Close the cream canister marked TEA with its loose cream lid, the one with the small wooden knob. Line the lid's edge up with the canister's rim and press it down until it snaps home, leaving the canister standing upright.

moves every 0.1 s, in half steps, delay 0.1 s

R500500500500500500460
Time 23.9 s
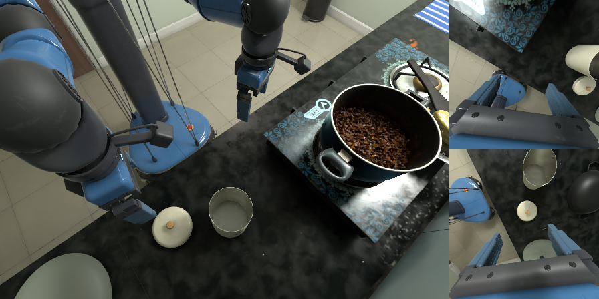C562 R462596277504600499549497413094e414564337 L518613338501600497452498412094e482577408

R500516500498506493460
R501540498495518482460
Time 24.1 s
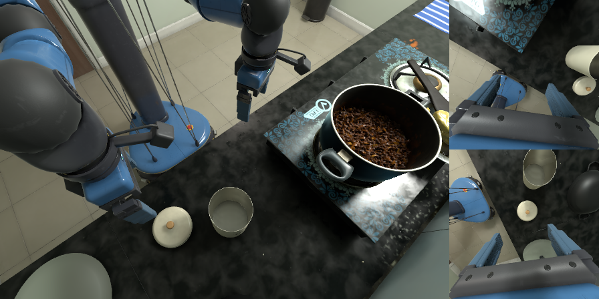C562 R462596277505600499548497412094e414564337 L518613338501600497452498412094e482577408

R501566496494530473460
R502584494495536465500 L497498501
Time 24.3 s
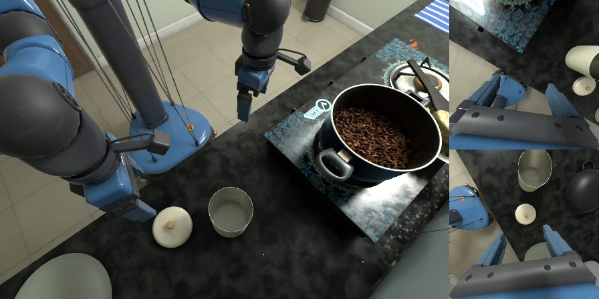C562 R462602277513599496540492409070e411568339 L518613338501600497452498412094e482577408

R502594494496542461500
R502596492497548457500
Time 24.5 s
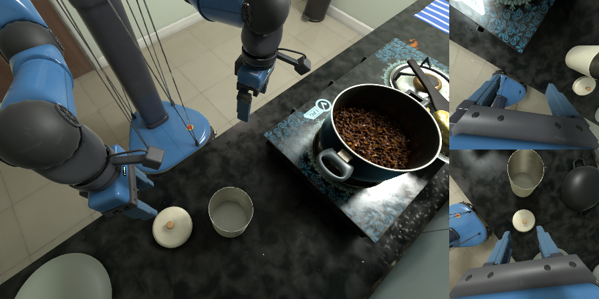C562 R463612276525596492524486404051e406574343 L518613338501600497452498412094e482577408

R502596492499550456500
R501596492501552456500
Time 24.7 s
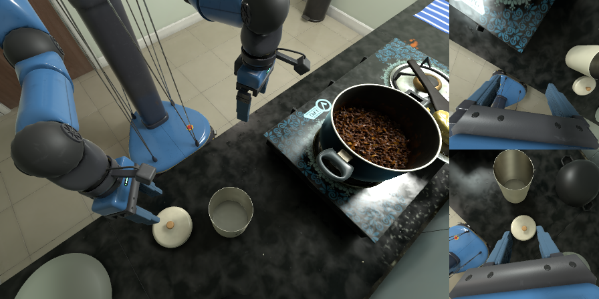C562 R463623275538591486503483401051e400581349 L518613338501600497452498412094e482577408

R499594491503554457500
R495590490506556456500
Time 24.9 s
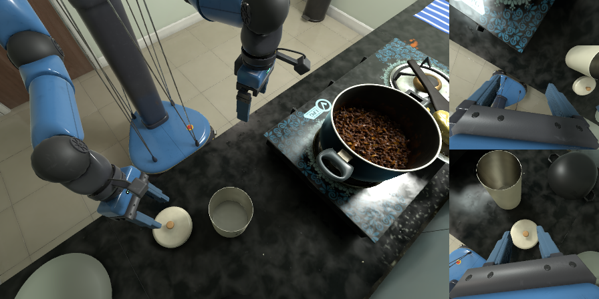C562 R463631274547586481487485402051e394586354 L518613338501600497452498412094e482577408

R493574489506550462500
R490558491503538472500
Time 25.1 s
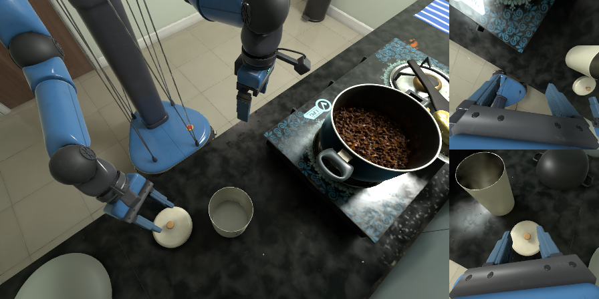C562 R463643273557577470460494408051e390590359 L518613338501600497452498412094e482577408

R494534494501524484500
R496514499
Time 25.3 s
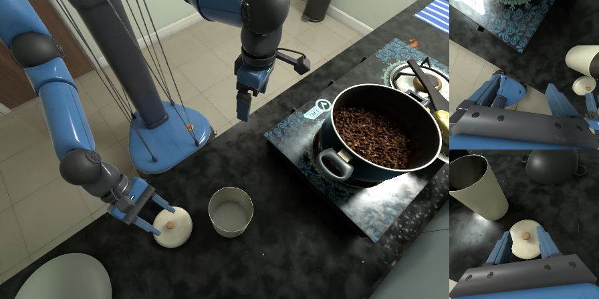C562 R462649272559572464449499414051e389591361 L518613338501600497452498412094e482577408

hold
hold
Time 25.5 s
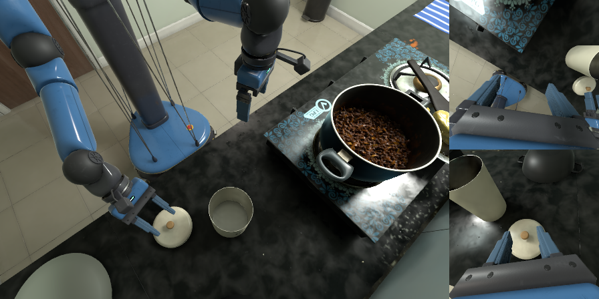C562 R461649272559571463447500415051e388591362 L518613338501600497452498412094e482577408

R503502499
R509518497
R515532492
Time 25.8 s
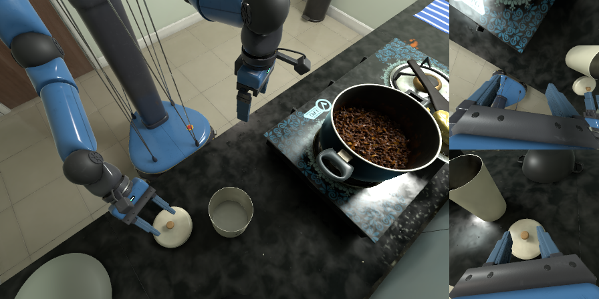C562 R462650272559572463447500415051e388591362 L518613338501600497452498412094e482577408

R516534490
R513528492
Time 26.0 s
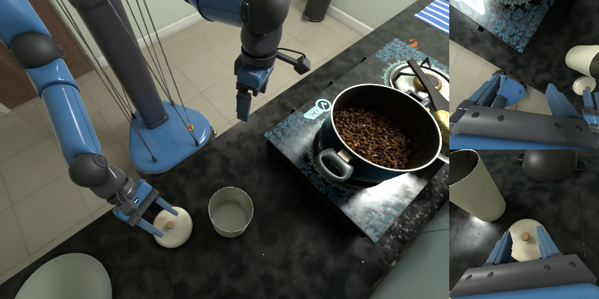C562 R463652271559571463447500415051e390590359 L518613339501600497452498412094e482577408

R507516498
R502504501
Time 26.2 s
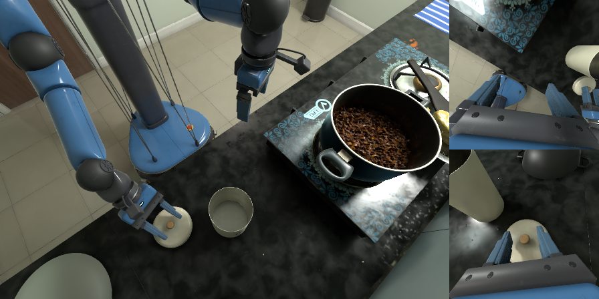C562 R465657270559571463447500415051e392588357 L518613338501600497452498412094e482577408

hold
hold
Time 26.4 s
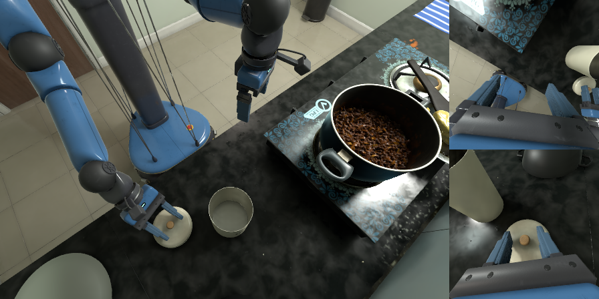C562 R465657270559572463447500415051e392588357 L518613338501600497452498412094e482577408

hold
hold
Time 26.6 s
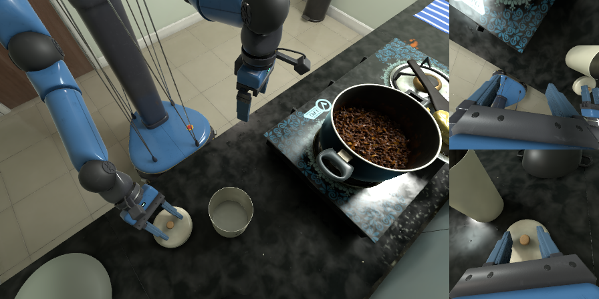C562 R465657270559571463447500415051e392588357 L518613339501600497452498412094e482577408

R500500500500500500460
R500500500500500500460
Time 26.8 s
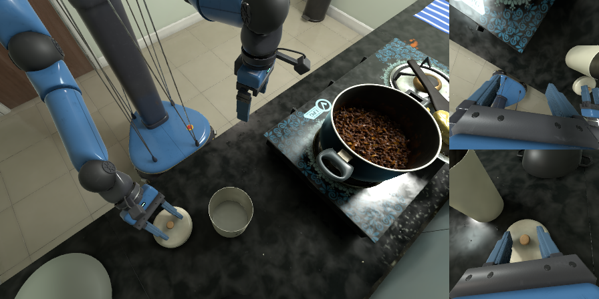C562 R465657270559571463447500415051e392588357 L518613338501600497452498412094e482577408

R500500500498500499460
hold
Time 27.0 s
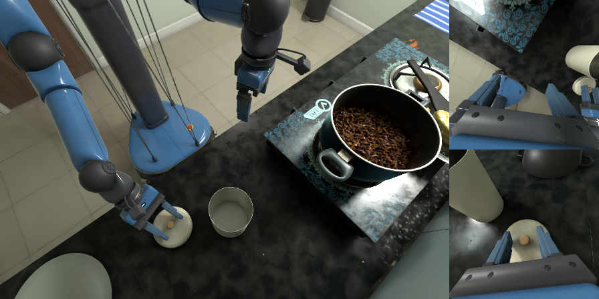C562 R465657270559572463447500415051e392588357 L518613338501600497452498412094e482577408

R499500502500500500460
R499498502500500500473
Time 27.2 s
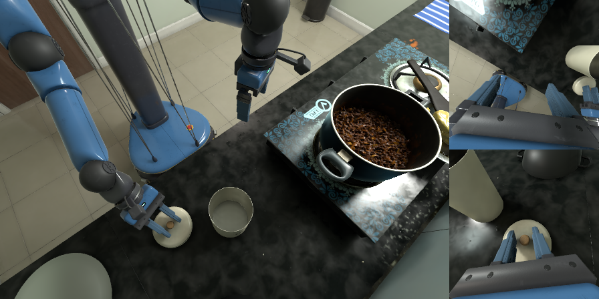C562 R465657270559571462447499415027e392588357 L518613338501600497452498412094e482577408

hold
hold
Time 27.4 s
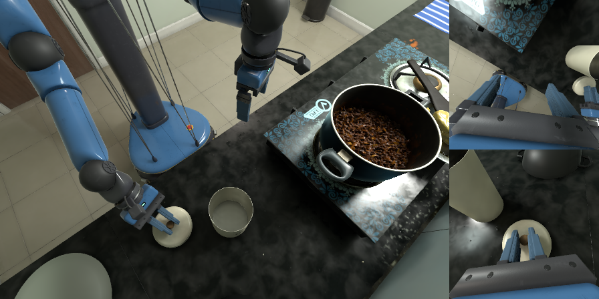C562 R465657270559571462447499415020e392588357 L518613338501600497452498412094e482577408

R500488500
R500466500
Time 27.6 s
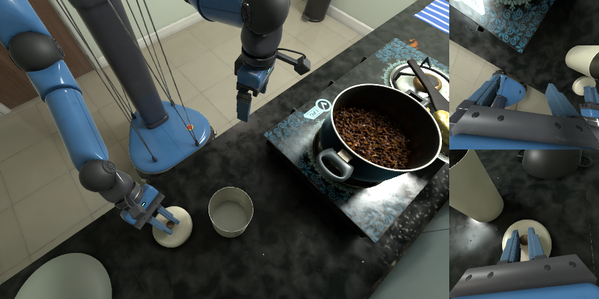C562 R465657270559571462447499415019e392588357 L518613338501600497452498412094e482577408

R502440501500498500500
R504418501
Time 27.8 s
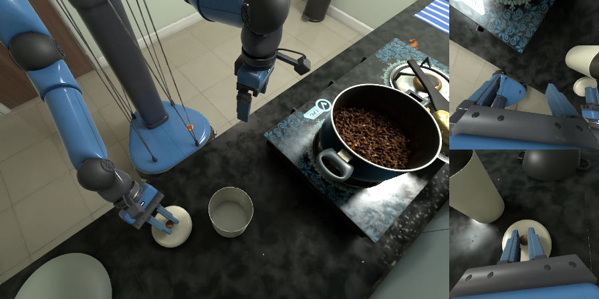C562 R465654270559571462447499415019e391589358 L518613338501600497452498412094e482577408

R506404502501498498500
R508398501501496498500
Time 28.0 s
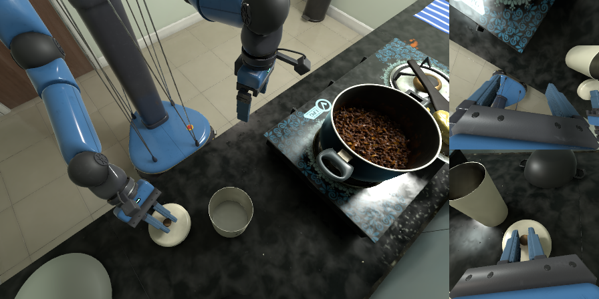C562 R466645270560571463448499415019e390590360 L518613338501600497452498412094e482577408

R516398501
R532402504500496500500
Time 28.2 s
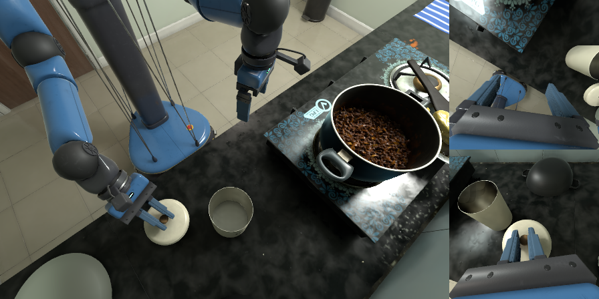C562 R466637270560571463448500414019e390590360 L518613338501600497452498412094e482577408

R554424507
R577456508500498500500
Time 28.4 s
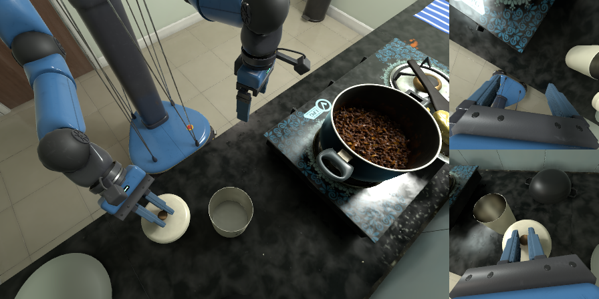C562 R469623271561571464450500414019e392589359 L518613338501600497452498412094e482577408

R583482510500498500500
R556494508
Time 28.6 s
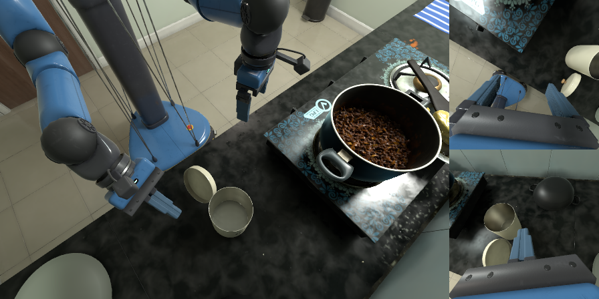C562 R478618272561571465450500413000e396587357 L518613338501600497452498412094e482577408

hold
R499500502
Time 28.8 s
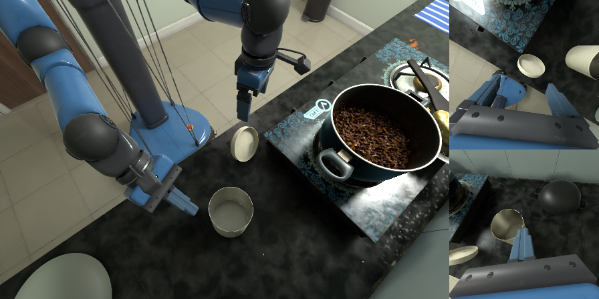C562 R485617273561571465451499413000e400585356 L518613338501600497452498412094e482577408

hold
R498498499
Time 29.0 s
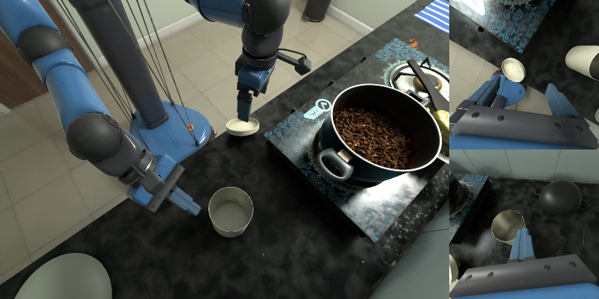C562 R485618273561571465451500413000e400585356 L518613338501600497452498412094e482577408

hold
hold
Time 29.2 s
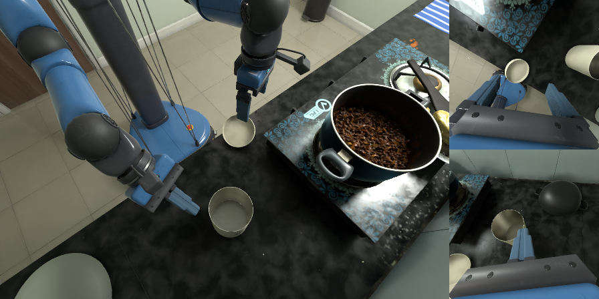C562 R485617273561571465451500413000e400585356 L517613338501600497452498412094e482577408

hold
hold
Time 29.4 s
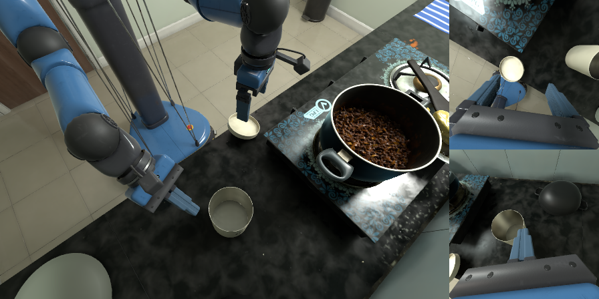C562 R485617273561571465451500413000e400585356 L518613338501600497452498412094e482577408

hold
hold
